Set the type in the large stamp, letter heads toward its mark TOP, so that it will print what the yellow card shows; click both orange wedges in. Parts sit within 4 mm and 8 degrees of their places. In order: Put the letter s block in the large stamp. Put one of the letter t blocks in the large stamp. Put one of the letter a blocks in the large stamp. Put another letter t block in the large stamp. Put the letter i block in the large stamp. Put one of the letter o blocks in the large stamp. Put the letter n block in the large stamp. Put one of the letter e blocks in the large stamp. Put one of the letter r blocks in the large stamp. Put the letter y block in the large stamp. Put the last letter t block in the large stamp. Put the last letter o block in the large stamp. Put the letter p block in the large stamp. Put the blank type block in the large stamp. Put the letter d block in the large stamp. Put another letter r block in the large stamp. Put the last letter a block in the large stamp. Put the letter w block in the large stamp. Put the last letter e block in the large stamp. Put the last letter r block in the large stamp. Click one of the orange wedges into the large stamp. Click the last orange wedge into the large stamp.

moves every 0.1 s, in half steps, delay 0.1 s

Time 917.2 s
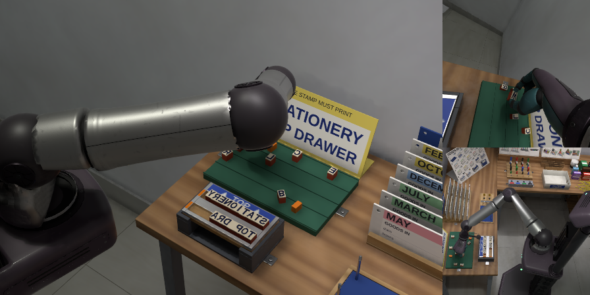C543 R503748531501600500444501583007t515531624i516562625m506544565r491541557l478541552e507654435

R470500417499406502500
R468500416499404502500r500502499
R467500418499404502500
R467500418499406502500
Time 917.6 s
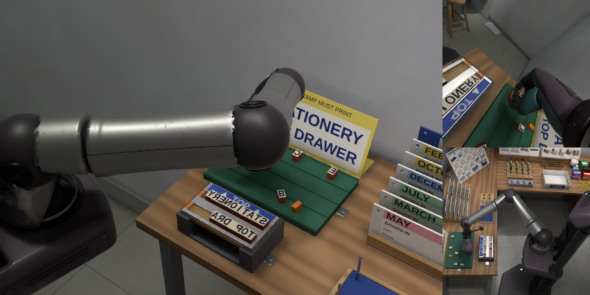C543 R499748517501600501409501542008t515531624i516562625m506545563r490542556l478542551e507660431

R467500418497406501500
R467500418497406501500e500492515
R467500418497406501500e500492515
R467500418497406501500e499488510
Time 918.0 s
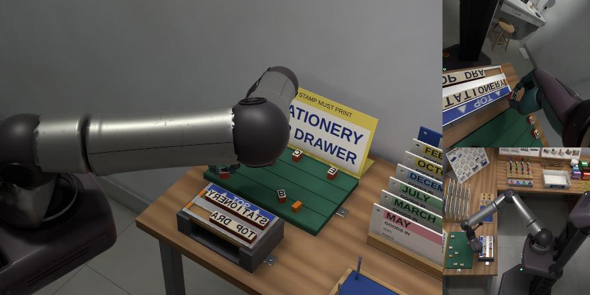C543 R494748504500600501400500491008t515531624i516562625m506545563r490543556l478542551e507659432

R468500416498404499500e498480508
R469500419498406499500e497478510
R471502426498414499500e497478503
R474504435497426501500
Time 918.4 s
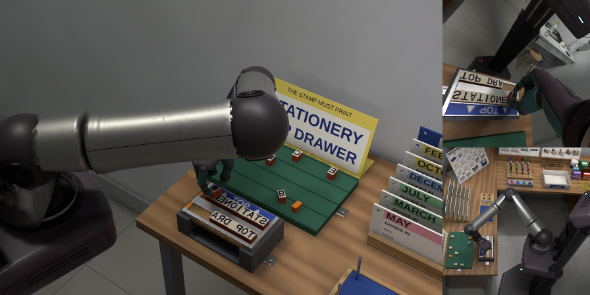C543 R489748491501600501419501442008t515531624i516562625m506545563r490543556l478542551e507656432

R481506454497448501500
R488506473497468501500
R493506487
R497506495
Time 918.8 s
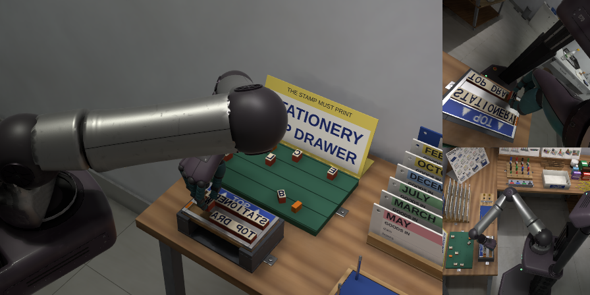C543 R486749484500600500439500421008t515531624i516562625m506545563r490543556l478542551e507654433

R499506497
hold
hold
hold
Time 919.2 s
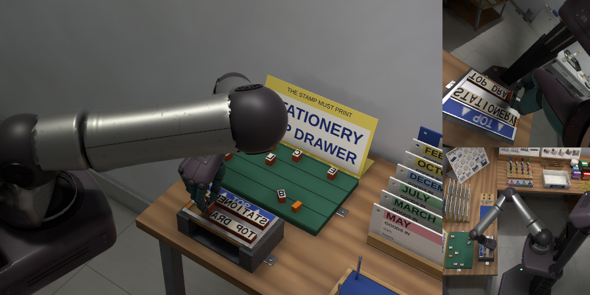C543 R486750483500600500440500420008t515531624i516562625m506545563r490543556l478542551e507654433

Rt503517495
hold
hold
R499504497500504500500
R496510499499508502500
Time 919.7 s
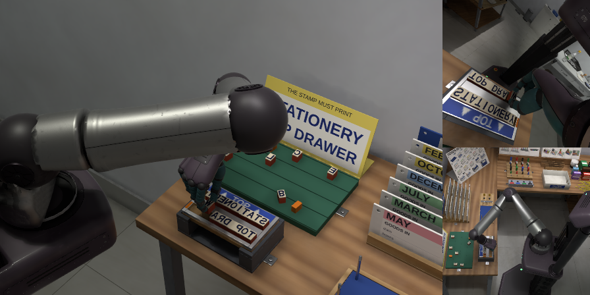C543 R486750484500600500440500420008t516531624i516562625m506545563r490543556l478542551e507654433

R499518497
R499522497
R501524498
R501522498
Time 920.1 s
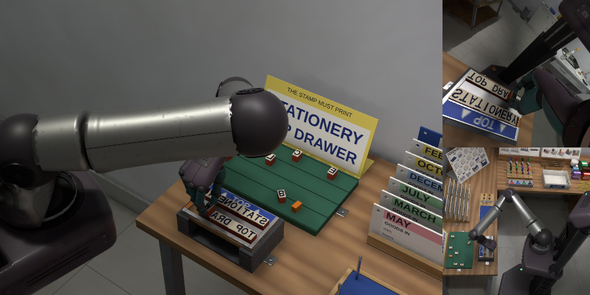C543 R486753483499600499437499422008t516531624i516562625m506545563r490543556l478542551e507656433

R501518496
R501514496
hold
hold
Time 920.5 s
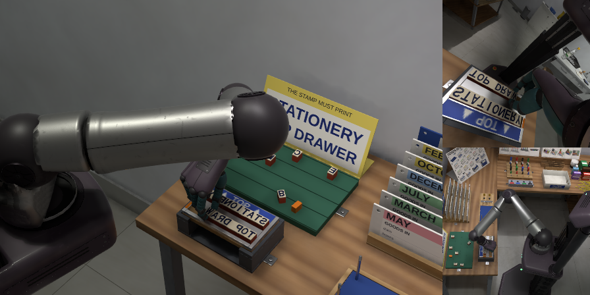C543 R486756483499600499437499422008t516531624i516562625m506545563r490543556l478542551e507658434

hold
hold
Rt501509498i500491498
Rt501500500i500499500
Rt500498500i500502500
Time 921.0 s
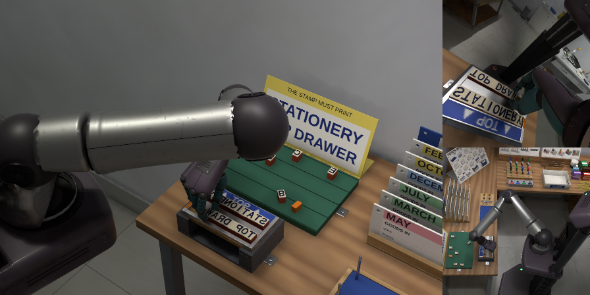C543 R486757483499600499437499422008t516530624i516562626m506545563r490543556l478542551e507658434

Rt500496500i500504500
Rt500494500i500507500m500500502r500499502l500499501
Rm500497504r500497503l500500503
Rt500498500i500503500m500500506r500498506l501498505
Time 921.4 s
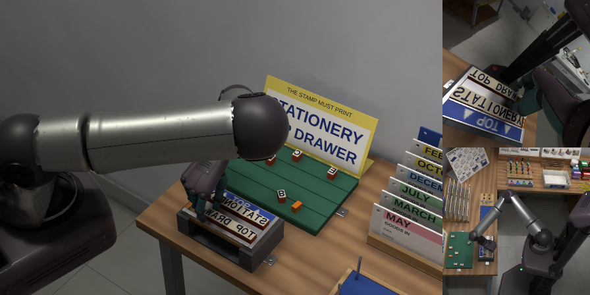C543 R486757483499600499437499422015t516526624i516567626m506545563r490543556l478541551e507658434

Ri499501500m500500506r500499504l500499503
R499494497m500500506l501498504
R499486497m500500505r500500502
R499476497m500500502l501499503e499492491
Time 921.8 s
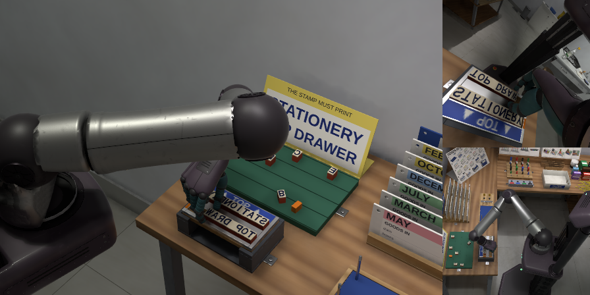C543 R486757483499600499437499422018t516524624i515570626m506543572r490540562l478539557e507658434

R498470499m500501502r500500502
R504470501500506500500r500500502
R511474506500516500500r500500502
R529480515500538500500r500500502
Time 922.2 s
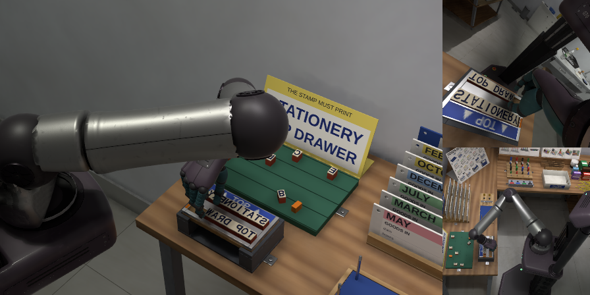C543 R487752483499600499436499423018t516524624i515570626m507544574r490540565l479539559e507656432

R548488528502564501500
R570494539500588500500e501524469
R582498545500606500500
R589500549500616500500
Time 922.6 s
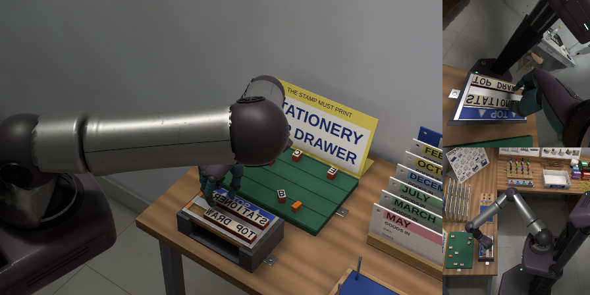C543 R495750488499600500413499451018t516524624i515570626m507544574r490540566l479539559e507657429

R592500552501620498500
R594498553501622498500e498524461
R594498553501622498500
R594498553501622498500
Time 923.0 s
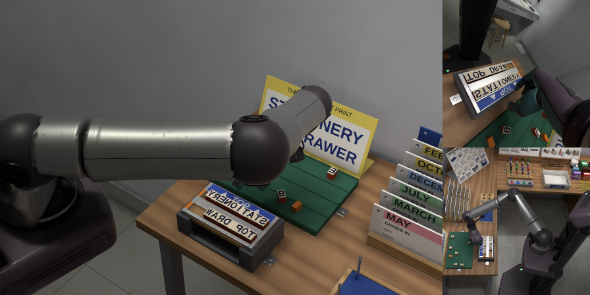C543 R510750497499600500401499517018t516524624i515570626m507544574r490540566l479539559e507661424

R594498553501622498500
R594500555501622498500
R594500553503624499500
R594498553503624499500
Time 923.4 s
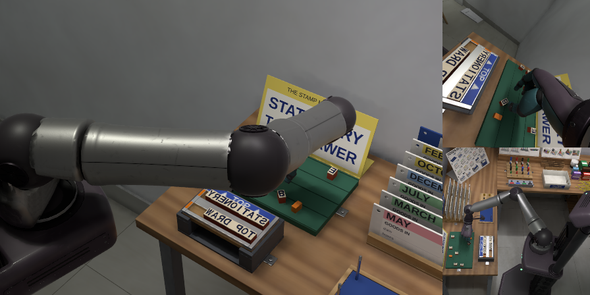C543 R526750506500600499435500576018t516524624i515570626m507544574r490540566l479539559e506661419

R594498553501624498500e497458516
R592508554501622498500e499444550
R591528556501622498500e500440592
R586544553501616498500
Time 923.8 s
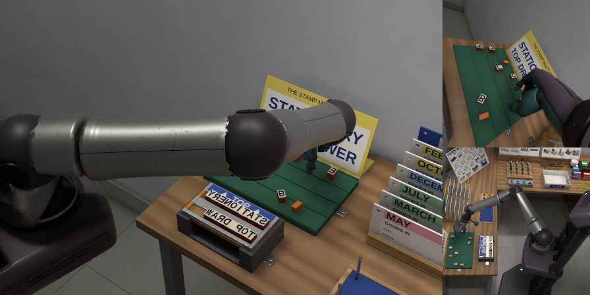C543 R542751514499600499500501600018t516524624i515570626m507544574r490540566l479539559e506655421

R577552548501604496500
R562542536501582496500
R543526524502554494500
R524512512499530496500
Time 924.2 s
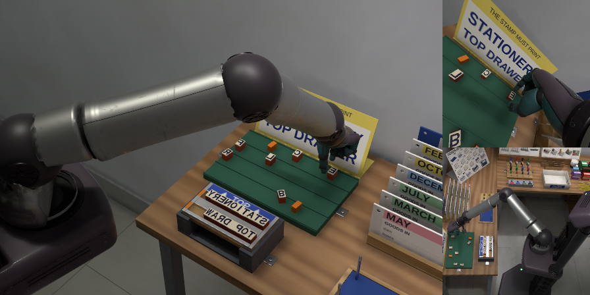C543 R554760522498600500553501585018t516524624i515570626m507544574r490540566l479539559e505647443

R507512504499512496500
R500512500
R498510499
R498506499
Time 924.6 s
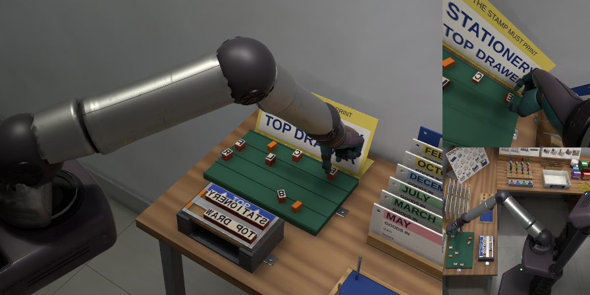C543 R556762523500600500560500580018t516524624i515570626m507544574r490540566l479539559e503646452

hold
hold
hold
R498508499
R496516499
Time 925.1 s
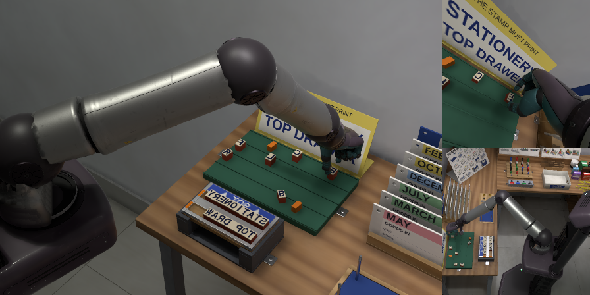C543 R556762523500600500560500580018t516524624i515570626m507544574r490540566l479539559e503646452

R496522499
R498520499
hold
R499506497
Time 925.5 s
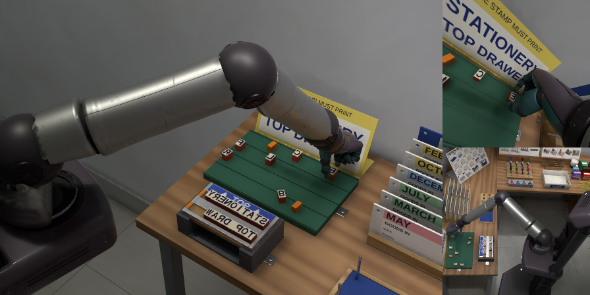C543 R556765523500600500560500580018t516524624i515570626m507544574r490540566l479539559e504649452

hold
hold
hold
R498500499t499505500i500493500
R498502499
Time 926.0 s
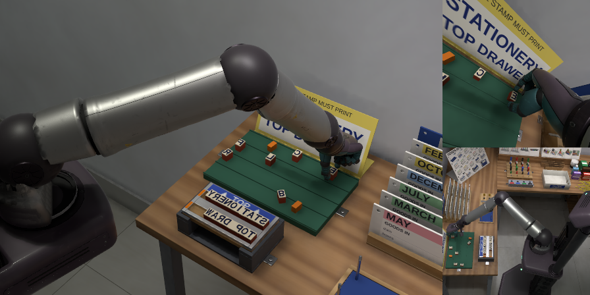C543 R556766523500600500560500580018t516524624i515570626m507544574r490540566l479539559e504650452

Ri500493500
R498498499t500504500i501493500
R498492499t500504500
R498482499t501503499i501494498
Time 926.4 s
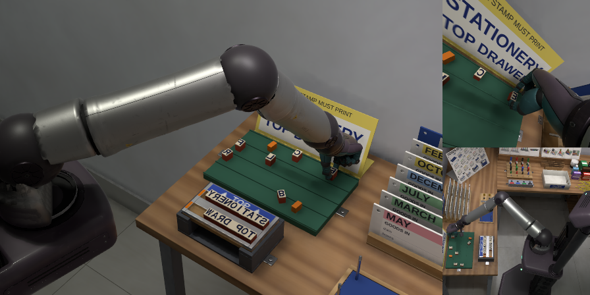C543 R556767523500600500560500580010t515528625i515563626m507544574r490540566l479539559e504650453

R498468499t501510497i501489496m500500497r500500498l500501498
R496452499t502517495i503484494r500500497l501500497
R486440491t502519494i503484494m500500497r500500497l501500497
R469434484t502519494i503483494m500500497r500500497l501500497
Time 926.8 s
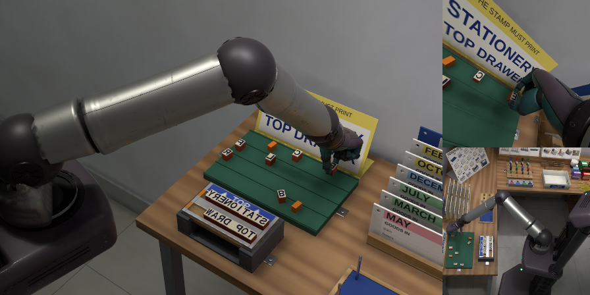C543 R556761523500600500560500580008t515529624i516561626m507544572r490540564l479539557e503646452

R435436467m500500497r500500497
R404440451t502517495m500500497r500500497l500500498
R376454435m500500497r500500497l500500498
R360470426
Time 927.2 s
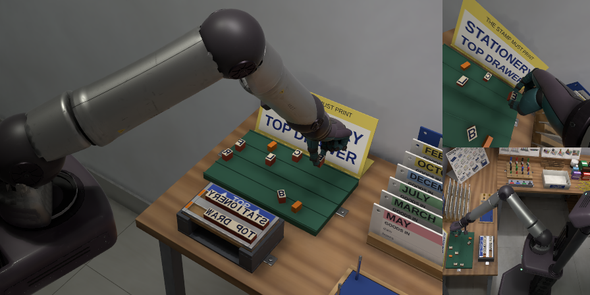C543 R545751517501600500560500580008t515530624i517561626m507544568r490540560l479539554e499633450

R350484423t502518495m500500497r500501497l500501498
R348494422
R348498424m500500497
R348500422r499501499l500501499
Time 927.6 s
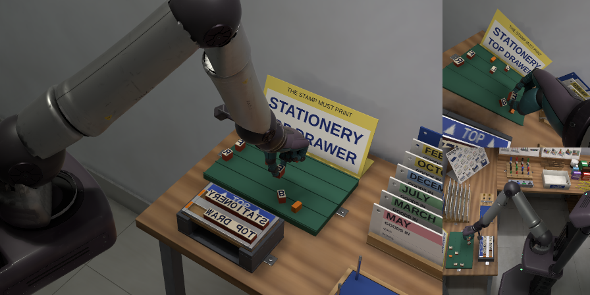C543 R521749505501600500560499580008t515530624i517561626m507544565r491541557l479540552e490618448

R348500422
R350500423
R363500429m500501499r500502499l500501500
R381502439
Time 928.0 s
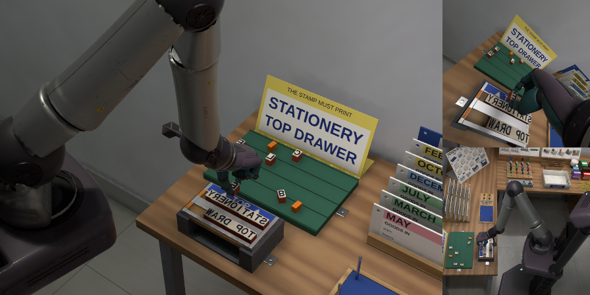C543 R497749493501600500560499580008t515530624i517561626m507544563r490541557l478541551e485612449

R417504457
R450506474
R477506486
R492506493
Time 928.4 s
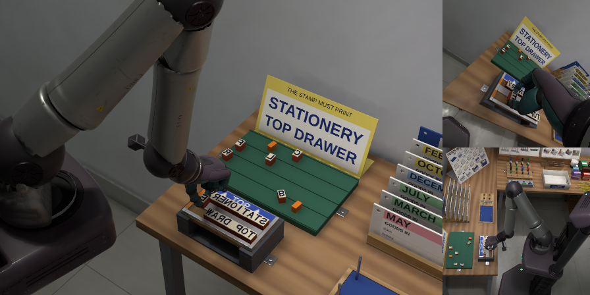C543 R484749486501600500560500580008t515530624i517561626m507545563r490543556l478542551e485612450

R497506497
R499504497
hold
Rt503518495
